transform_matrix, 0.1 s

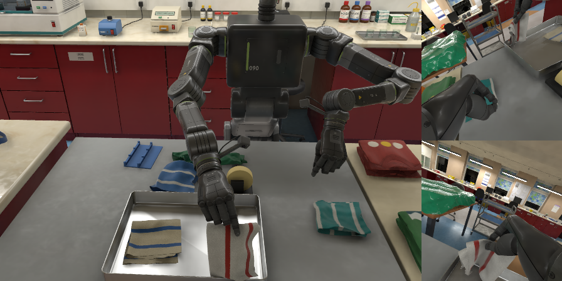R 814 -131 954, 44 34 -83, 88 0 47, 0, tips 15 39 126, 17 53 126, 6 45 63, -10 43 56, -22 42 51. L 517 118 898, 0 -26 -97, -100 0 0, 0, tips 13 -39 123, 19 -49 125, 6 -43 69, -10 -41 61, -22 -40 55. Base. Camera 1394 -168 1520, -86 -2 -51, -3 100 0
right matrix: -0.161 0.883 0.441 0.814 0.939 -0.001 0.344 -0.131 0.304 0.469 -0.829 0.954; gripper: 0.000; thumb: 0.015 0.039 0.126; index: 0.017 0.053 0.126; middle: 0.006 0.045 0.063; ring: -0.010 0.043 0.056; little: -0.022 0.042 0.051
left matrix: 0.002 -1.000 -0.001 0.517 -0.966 -0.001 -0.259 0.118 0.259 0.002 -0.966 0.898; gripper: 0.000; thumb: 0.013 -0.039 0.123; index: 0.019 -0.049 0.125; middle: 0.006 -0.043 0.069; ring: -0.010 -0.041 0.061; little: -0.022 -0.040 0.055
base: 0.000 0.000 0.000

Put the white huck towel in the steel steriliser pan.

right matrix: -0.161 0.883 0.441 0.813 0.939 -0.001 0.345 -0.138 0.305 0.469 -0.829 0.945; thumb: 0.017 0.063 0.117; index: 0.020 0.031 0.116; ring: -0.010 0.044 0.055; little: -0.021 0.041 0.052
left matrix: 0.002 -1.000 -0.002 0.517 -0.966 -0.001 -0.258 0.118 0.258 0.002 -0.966 0.898; thumb: 0.014 -0.042 0.122; index: 0.019 -0.052 0.125; middle: 0.006 -0.043 0.068; ring: -0.010 -0.042 0.061; little: -0.021 -0.040 0.055
